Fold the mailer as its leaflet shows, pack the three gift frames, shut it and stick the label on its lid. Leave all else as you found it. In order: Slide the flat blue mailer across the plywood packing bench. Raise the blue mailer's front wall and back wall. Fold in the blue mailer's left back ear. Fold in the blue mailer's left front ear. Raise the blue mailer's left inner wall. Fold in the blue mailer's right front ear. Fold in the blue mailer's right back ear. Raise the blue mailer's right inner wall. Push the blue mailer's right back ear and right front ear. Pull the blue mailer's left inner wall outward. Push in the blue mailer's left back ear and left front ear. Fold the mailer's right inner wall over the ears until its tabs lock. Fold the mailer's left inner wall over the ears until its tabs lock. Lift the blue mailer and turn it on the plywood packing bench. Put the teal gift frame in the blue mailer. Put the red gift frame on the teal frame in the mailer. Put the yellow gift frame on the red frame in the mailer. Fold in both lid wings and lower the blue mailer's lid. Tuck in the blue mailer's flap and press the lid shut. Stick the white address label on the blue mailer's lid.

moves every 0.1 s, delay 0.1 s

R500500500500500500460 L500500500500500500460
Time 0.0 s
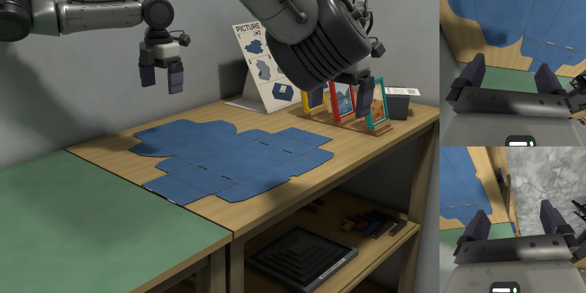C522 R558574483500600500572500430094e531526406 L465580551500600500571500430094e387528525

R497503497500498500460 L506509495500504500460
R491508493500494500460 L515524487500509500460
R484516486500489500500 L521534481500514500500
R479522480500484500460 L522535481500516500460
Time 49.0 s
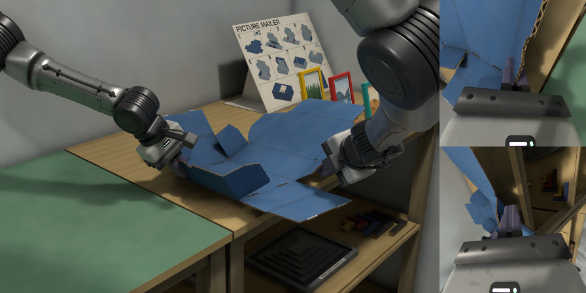C522 R553605489470562573539578450000e556528391 L480613500546586523435550443003e385542506

R484491524503497505500e498508515
R486497526500494505500e503507524
R477504518498493505500
R468507509498494504500
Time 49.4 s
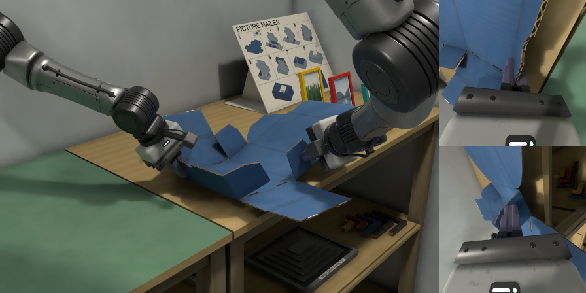C522 R546602497463557574535582454000e556530396 L480613500546586524436550443003e385542505

R471505510498494504500
R482500518498494503500
R493503518498495503500 L501500500
R498507511498496502500
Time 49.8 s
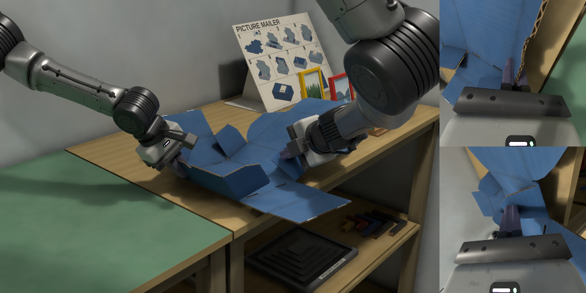C522 R536604503454557568535582455000e555533403 L480613500546586524435550443003e385542505

R500505501
R505498493
R517488479
R528482466
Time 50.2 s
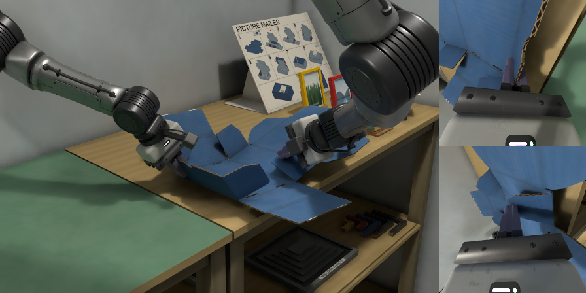C522 R537605504450557566535582455000e556532403 L480613500545586524435551444003e386542505

R534485458
R532493456
R525501454499500500500
R518506451e499486471
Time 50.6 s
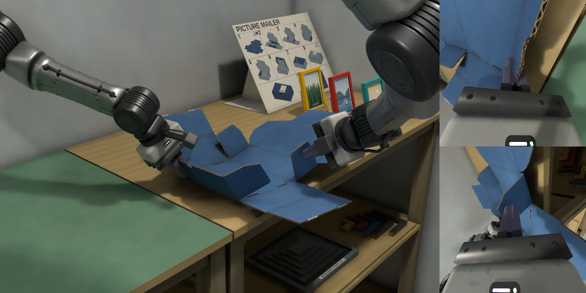C522 R548599489451557566535582455000e559526393 L480613500546586524435551443003e385542505

R508509448498500499500e496486469
R500510446497500498500
R495511445497500497500
R495513446497500497500
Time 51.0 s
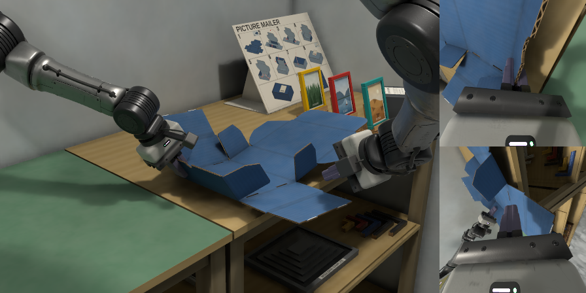C522 R552603464452561563537580452000e556519376 L480613500546586524435551443003e385542506

R496517453497500498500
R497522463498500499500
R499532478e484517503
R497537494
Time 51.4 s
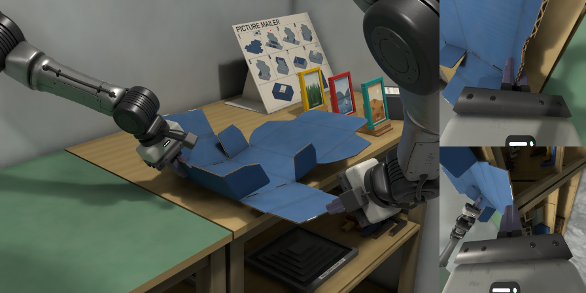C522 R550610447453564561539577449000e550518370 L480613500546586524435551443003e385542505

R489525513
R482507522499500499500
R488489517496500497500 L500502500500500501500
R495477507494500496500 L501503499501500502500
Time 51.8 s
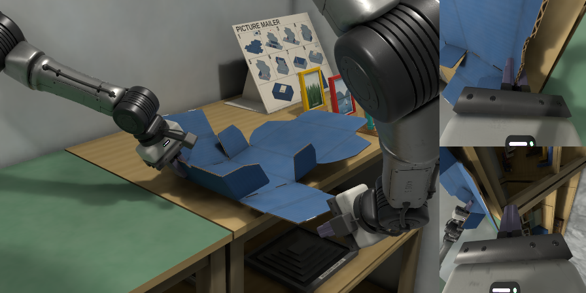C522 R546620450454564561539577449000e546526375 L480613500546586524435551444003e385542506

R496467505497500498500 L502504498502499503500
R491462511501500501500 L502504498502500503500
R484465519503500502500e519480500 L500504499503500503500e508499500
R479470527503499502500 L500505500503500503500
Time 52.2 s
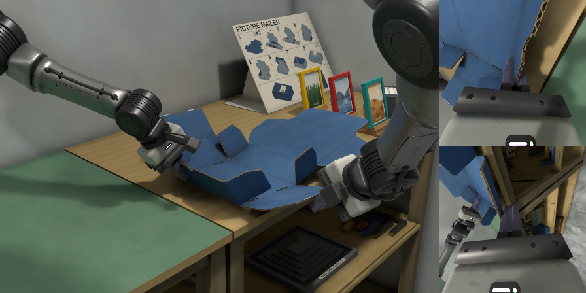C522 R543607454456568559541573446000e555516372 L480615500544586526434550445003e387543504

R475480533503499502500 L501504500503500503500
R472489536502500502500 L501503499
R470498537 L500501498500501501500
R472504536
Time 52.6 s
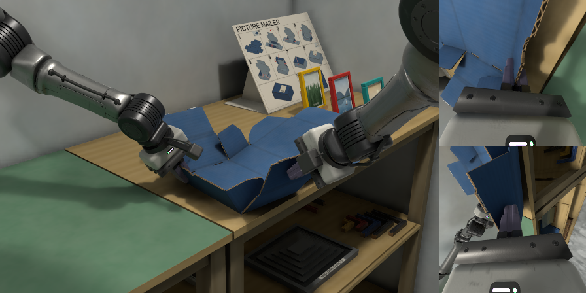C522 R534598466454565561539576449000e562513378 L480616500540586531432551447003e390543504

R475509532
R478513528
R481514523
R484513519
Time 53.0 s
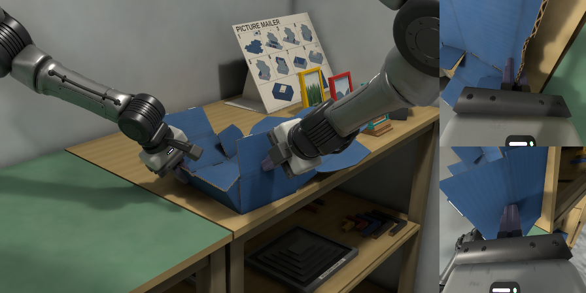C522 R523601480453564561539577449000e564520392 L480616500540586531432551447003e390543504

R489512514 L500500499
R493507508
R496497504
R499484499
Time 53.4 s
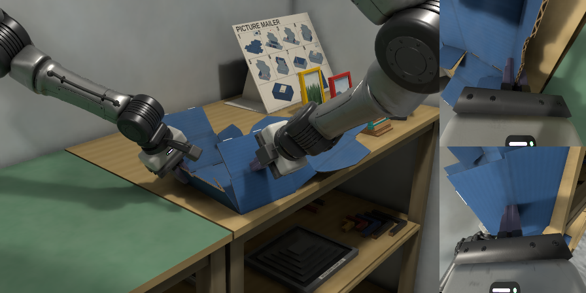C522 R519604486453564561539577449000e562525396 L480616500541585532433552448003e389543503

R507468490
R516459480
R520453476
R516455479
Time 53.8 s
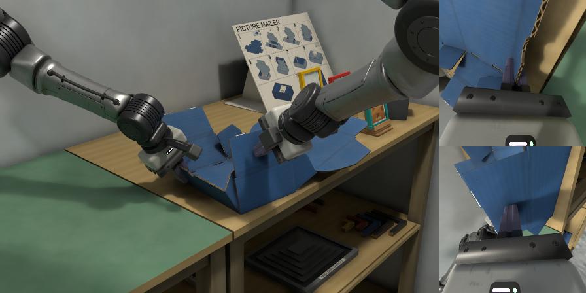C522 R522592482454564561539576449000e567516391 L480616499541586531432551447003e389543504

R509472488
R503490496 L500501500499500501500
R499499500
hold
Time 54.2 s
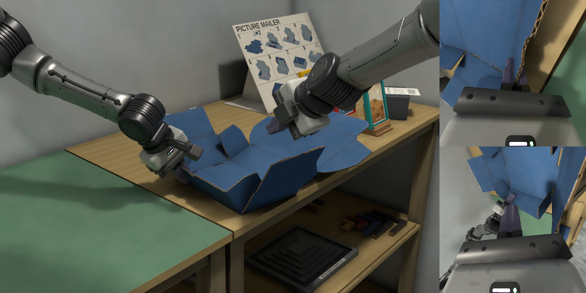C522 R526580477454564561539577449000e574503388 L481616499540586531432551447003e390543504

R500500499
hold
R500500500500499499500
R502501501500496498500
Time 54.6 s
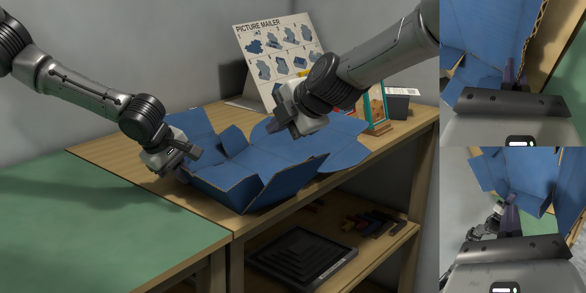C522 R526580477454565561540576449000e574503387 L481616499540586531432551447003e390543504

R504501503500493495500
R507501505499489492500 L500500500
R507502506499485491500
R509502507499484490500
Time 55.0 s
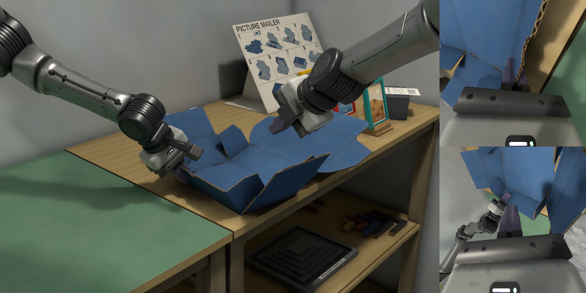C522 R528581478451570553554571456000e578501393 L481616499540586530432551447003e390543504

R509502507499484489500
R509502506498484489500 L500500500498500502500
R509502506498484490500 L501500501496500504500
R509502507499485490500 L501500501495500506500
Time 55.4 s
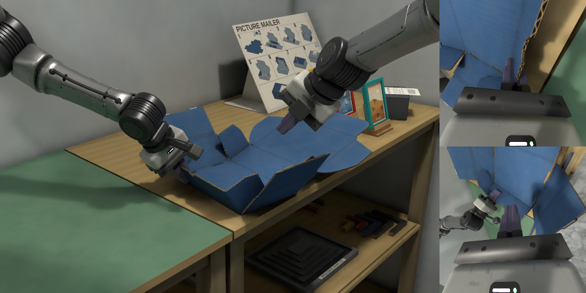C522 R532582481452577541571562467000e579501397 L481616499539587529431549447003e390543504

R509503507499484489500 L501500501494500508500
R509503506498484489500 L501500501493500508500
R509502507498484490500 L502500502493500508500
R509502507499485490500 L502500501493500508500
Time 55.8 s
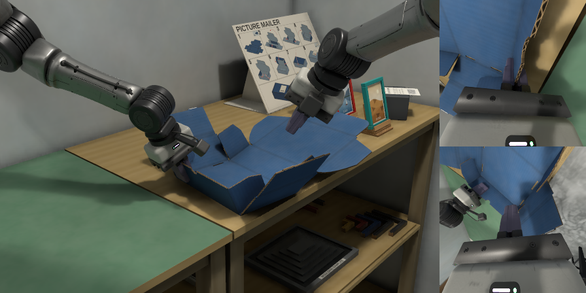C522 R536583483456585528586549484000e580503402 L481616500530593522426537444003e394541507

R509502507499485489500 L502500501493500509500
R509503506499484489500 L501500501493500509500
R508504505498484490540 L501500500494500508500
R506506504498484490540 L501501500496500504500
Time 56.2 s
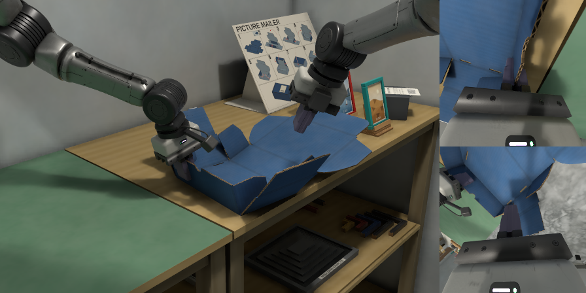C522 R540584486464592518593535505000e580505408 L482616500518597513423523441003e399539509

R504509504499484489540 L500501500
R504511503499484489540
R503511502499485490540
R503512502499484490540
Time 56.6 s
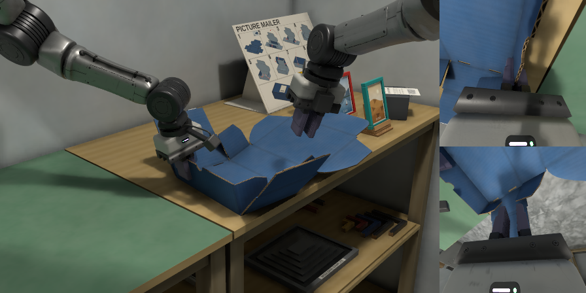C522 R542588488476597509594521526021e579509413 L482615501516598512422520441003e401538509

R503512503499484489540
R502511503499484489540
R502512503499485490540
R503514502498486491540
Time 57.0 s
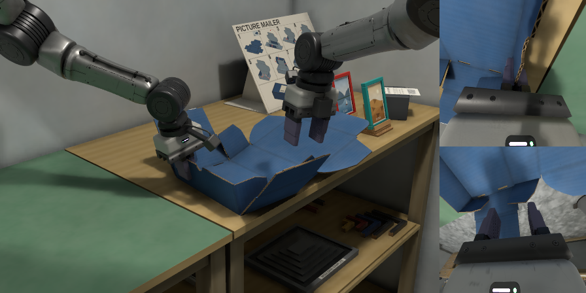C522 R543593489491600502586506550061e576514419 L482615501516598512422520441003e401538509

R502518502499488492500
R500525501499492494500
R498528499500496497500
R496521497
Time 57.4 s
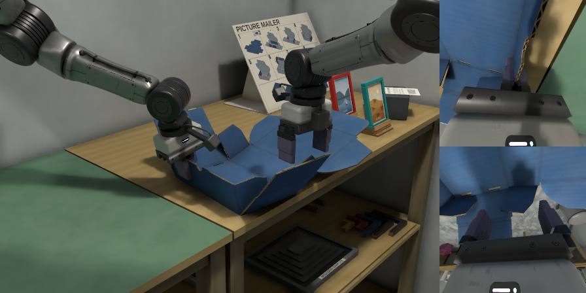C522 R543602489499600500580500560092e574518422 L482615501516598512422520441003e401538509

R495511495
R492502493
R487496491
R484493488
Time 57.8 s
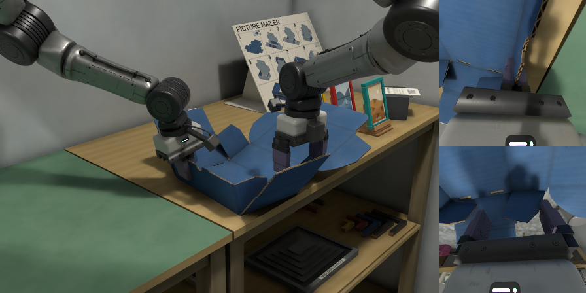C522 R540605487500600501580500561093e571521422 L482615501516598512422520441003e401538509

R482494487
R480496486499500500500
R478499486
R479502488
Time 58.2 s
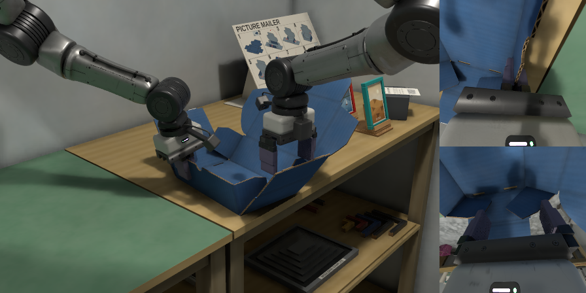C522 R532602482501600501580499560093e570522419 L482615501516598512422520441003e401538509

R480504489
R482506490
R485506492
R490506494
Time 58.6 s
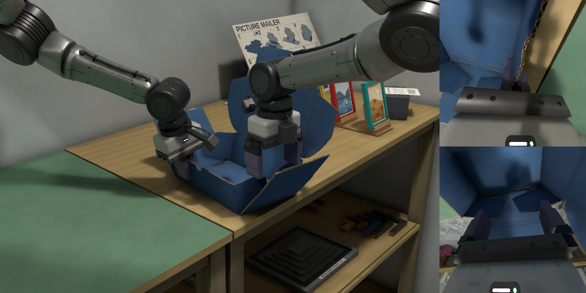C522 R526603479501600501580499561092e569524417 L482615501516598512422520441003e401538509

hold
hold
L501501499499498501519
R496505496
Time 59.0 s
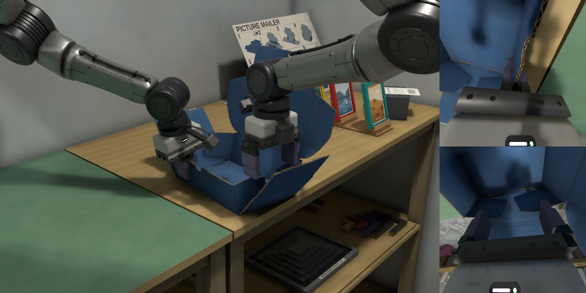C522 R525603479501600501580499561091e568524417 L482615501516598511421520442003e400538509

hold
hold
hold
hold
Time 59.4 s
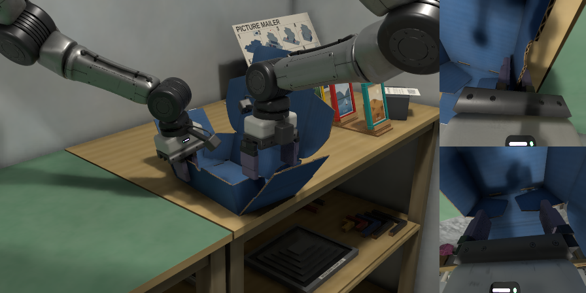C522 R525603479500600500580500561093e568524417 L483616500516598511422519441018e401538509

L498500500
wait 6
L498500500
hold
hold
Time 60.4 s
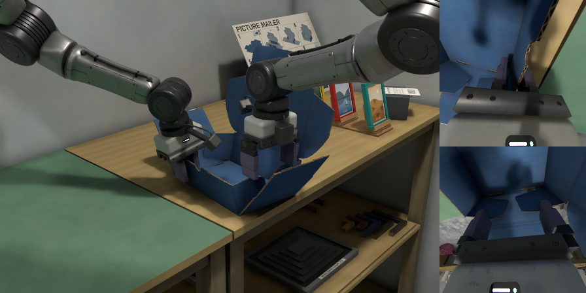C522 R525603478500600500580500561093e568524417 L482616501515598511422519440022e401538509

L499500499
hold
L498492498
L496481497
L494469496
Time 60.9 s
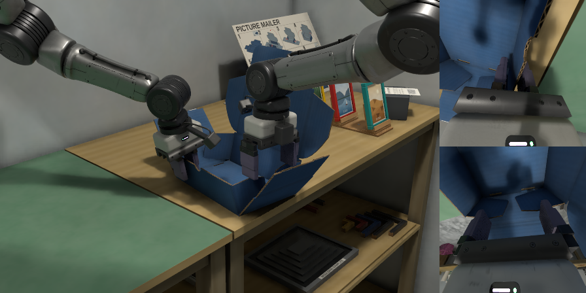C522 R525603478500600500580500561093e568524417 L482612500516598511422519440022e399537511

L493463495500500500522
L495468501500495500500
L498480509498488500500
L501489513497483501500
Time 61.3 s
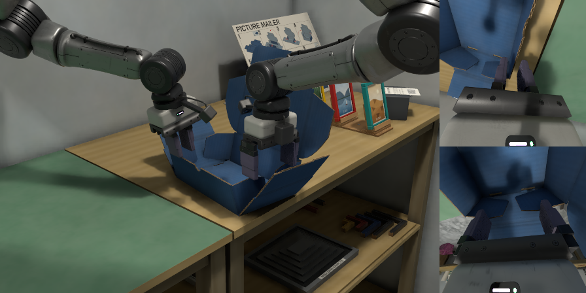C522 R525603478500600500579500561093e568524417 L480600500515598512425519436022e396535514

L502491515497481501500
L502491515497481501500
L501491515498481500500
L501491515498481500500
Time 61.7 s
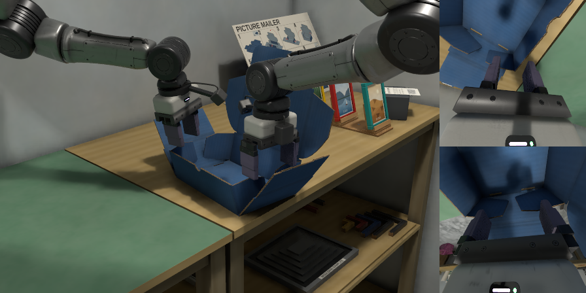C522 R525603478500600500579500561093e568524417 L481596507511599511445515418044e396535514

L501491515497481501500
L502491515497481501500e505498502
L502492515497481501500
L502493516497482500500
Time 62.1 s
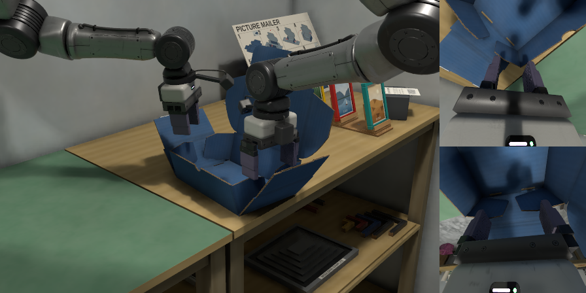C522 R525603478500600500579500561093e568524417 L482591514507599509474511404044e398535514

L502495516496482500500
L503496516496482500500
L503497516496482500500
L503497516495482500500
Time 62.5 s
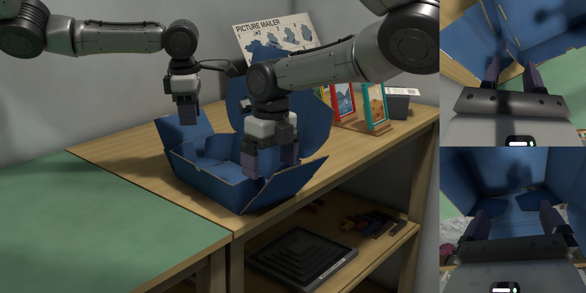C522 R525603478500600500579500561093e568524417 L484589521505600505500505400044e400535513

L503497516495481500500
L503497516496481500500
L503498516496482500500
L503498516495482500500
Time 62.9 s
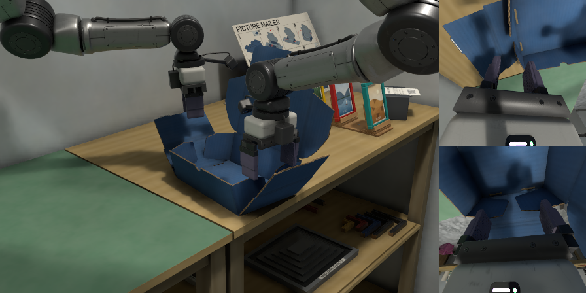C522 R525603478500600500579500561093e568524417 L486588528505600499527498404044e403535513

L504497516495482500500
L503497517495482500500
L501498518495483499500
L496499523493486498500
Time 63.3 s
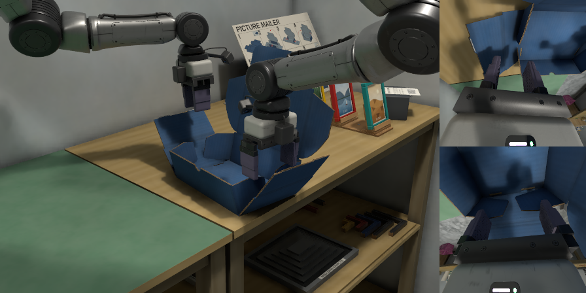C522 R525603478500600500579500561093e568524417 L487587534506600493549492413044e406534513

L490500528492490496500
L483504533490494494500
L476512533488497492500
L473522527488499491500
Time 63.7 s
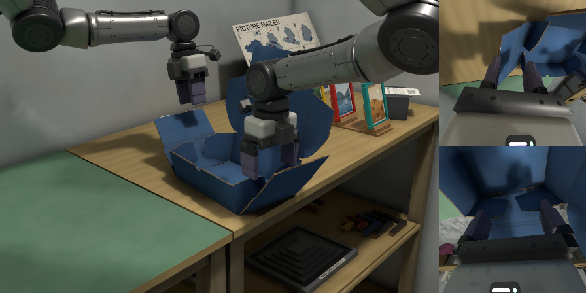C522 R525603478500600500579500561093e568524417 L483588547514597481558477422044e406532515

L472532517489500491500
L475538503490500492500
L478541492492500493500
L490528479
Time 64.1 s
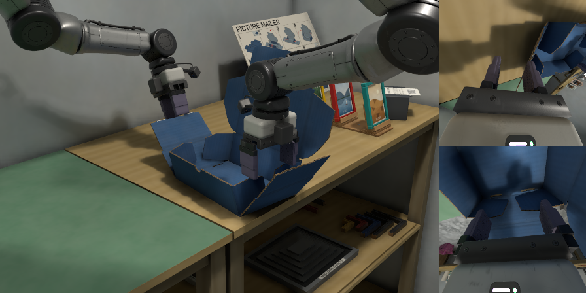C522 R524603479500600500579500561093e568524417 L472600554526591466555458428043e403532517

L507501471500501500500
L519481471502501502500
L521478472e494506493
L521483471
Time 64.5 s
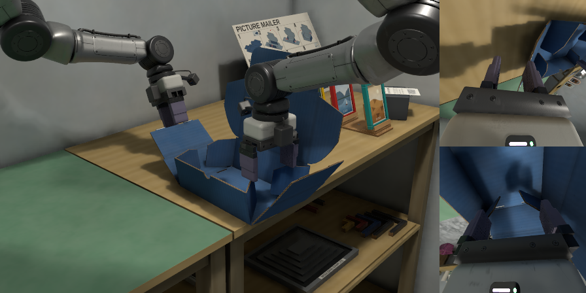C522 R524604478500600500580500561093e568525417 L475599543527590466554457428043e399537512

R499502499500500500487 L521488471
R498503500 L521493472
R497503502500500501476 L520495473
R497503504 L515495481499500499500
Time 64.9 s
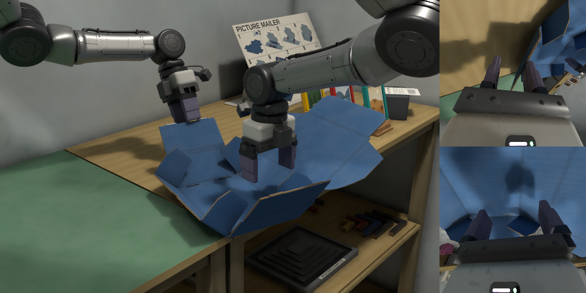C522 R524604478500600500580500561084e568525417 L482595533526590465554457428044e400538509

R497504504500500500476 L508496489496500496500
R498505503 L505503493494500495500
R499505502 L506514492493500496500
L508520490495500496500
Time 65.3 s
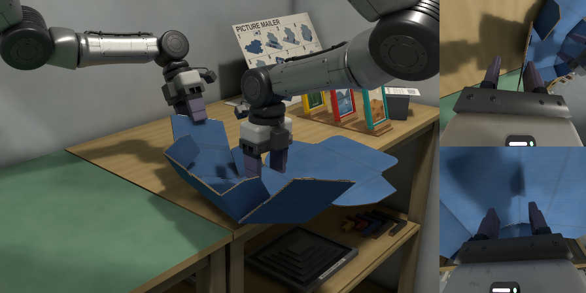C522 R523606479500600500580500561055e566527419 L486596528530586460552450431044e402540506

R500502500 L507521491497500497500
L506518491500500500500
L509515489504500503500
L510511487509500507500
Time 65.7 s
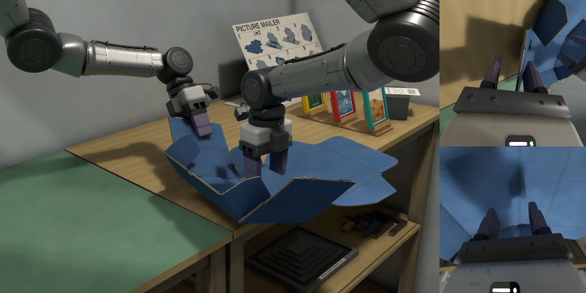C522 R523607480500600500580500561055e566527419 L489604524532585457551447433044e407540503

L509508488513500510500
L506507492515500511500
L503508497515500512500
L501511499515500512500
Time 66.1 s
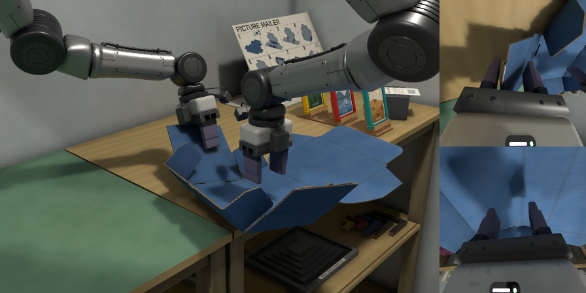C522 R523607479500600500580500561055e566527419 L492608520517596477558471424044e412541500

L501513500515500512500
L500514499514500510500
L499516500512500509500
L499517499507500506500
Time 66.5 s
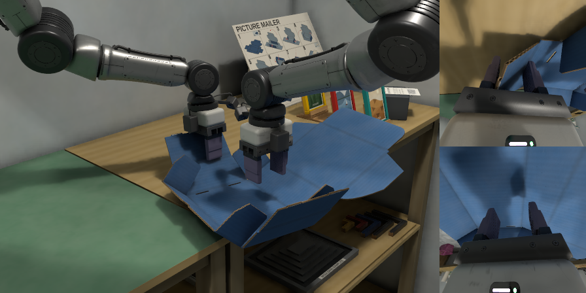C522 R523607480500600500580500561055e566527419 L492613520505600495560493420045e416540499

L500516499503500503500
L500511500
hold
L500501499
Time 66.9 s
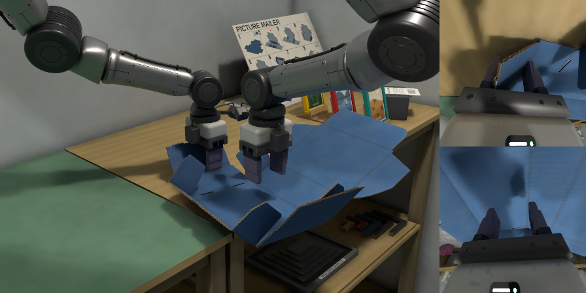C522 R523607480500600500580500561055e566527419 L492618520501600499560499420044e420539497

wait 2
L499501501500500501460
L498501502500500501460
L497500504500500501460
L496499505
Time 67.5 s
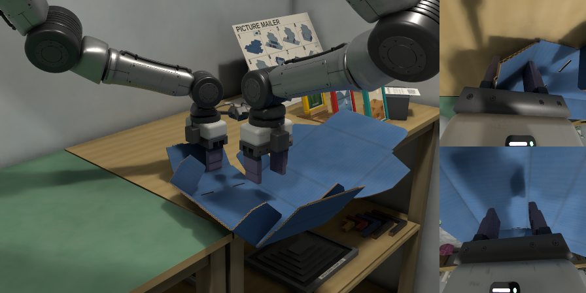C522 R523607479500600500580500561055e566527419 L492618520501600499560499420045e420539497

L496499506501500500460
L496499506501500500490
L496499505500500501490
L496499504500499501490
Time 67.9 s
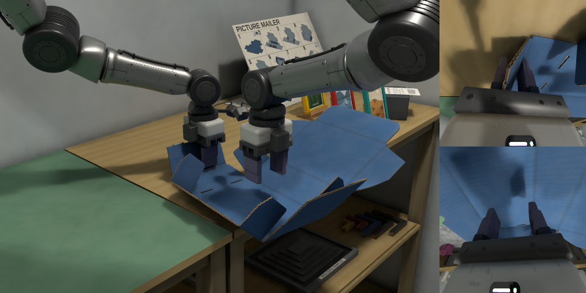C522 R523607479500600500580500561055e566527419 L491617522501600499560499420014e419539498

L497500503501499501495
L499501501501500501494
hold
L499500501500500500500
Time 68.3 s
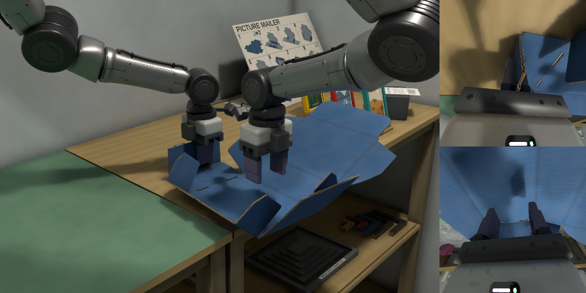C522 R523607479500600500580500561055e566527419 L490617523501600500560499420003e418539499

L499500500
hold
hold
hold
R498491501503500497500
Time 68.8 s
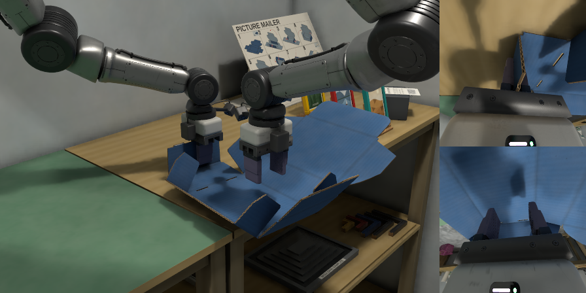C522 R523607480500600500580500561055e566527419 L490617523501600499560499420003e418539499

R495482501506500493475 L500501501
R487477500508500489500 L498500505
R478478499510500487500 L495499511
R468483499512500486500 L491499519
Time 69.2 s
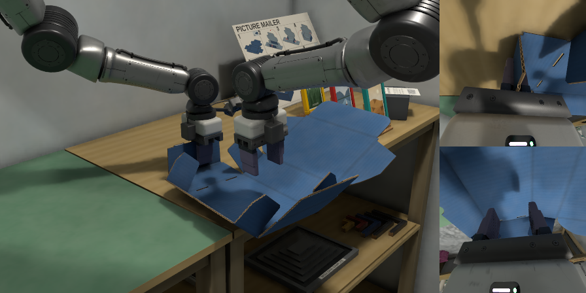C522 R519599480512599509579485560054e564529417 L490617524501600499560499420003e418539500

R463489497512500485500 L489500525
R461495495512500484500 L488500528500499500500
R461499494512500484500 L488500528
R463506491512500485500 L488500527
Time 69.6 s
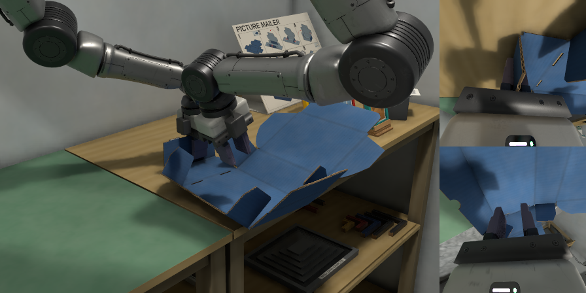C522 R504595478533591525572458555030e550540417 L485617534501600499561498420003e417537504

R467512489512500485500e463521500 L489501526501499501500
R471520486511500485500 L491501522
R475524486511500486500 L494500515
R483523489509500489500 L497500508
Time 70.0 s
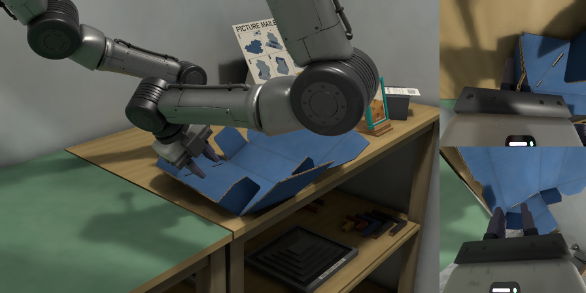C522 R492600474549578538562438547030e538546417 L482617543500600499561499421003e418534507

R491518494506500493500
R498510499
hold
hold
